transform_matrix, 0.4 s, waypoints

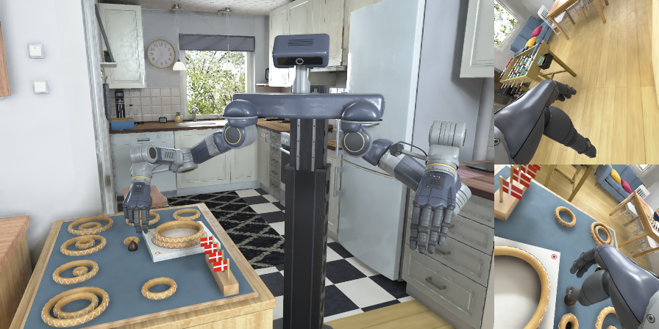R 411 -400 99, -5 -4 -100, 91 40 -6, 23, tips 15 28 125, 23 65 125, 6 66 125, -10 40 66, -21 39 59. L 457 384 216, 0 0 -100, -98 21 0, 96, tips 15 12 123, 21 -106 124, 4 -106 125, -13 -107 122, -28 -104 102. Base. Camera 1283 315 547, -90 -37 -22, -38 92 -1
right matrix: -0.401 0.915 -0.053 0.411 0.916 0.399 -0.037 -0.400 -0.013 -0.064 -0.998 0.099; gripper: 0.023; thumb: 0.015 0.028 0.125; index: 0.023 0.065 0.125; middle: 0.006 0.066 0.125; ring: -0.010 0.040 0.066; little: -0.021 0.039 0.059
left matrix: -0.209 -0.978 0.000 0.457 -0.978 0.209 -0.001 0.384 0.001 0.000 -1.000 0.216; gripper: 0.096; thumb: 0.015 0.012 0.123; index: 0.021 -0.106 0.124; middle: 0.004 -0.106 0.125; ring: -0.013 -0.107 0.122; little: -0.028 -0.104 0.102
base: 0.000 0.000 0.000

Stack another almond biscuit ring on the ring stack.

right matrix: 0.023 1.000 -0.001 0.431 1.000 -0.023 -0.003 -0.543 -0.003 -0.001 -1.000 0.087; thumb: 0.014 0.027 0.125
left matrix: -0.209 -0.978 0.000 0.456 -0.978 0.209 -0.001 0.384 0.001 0.000 -1.000 0.216
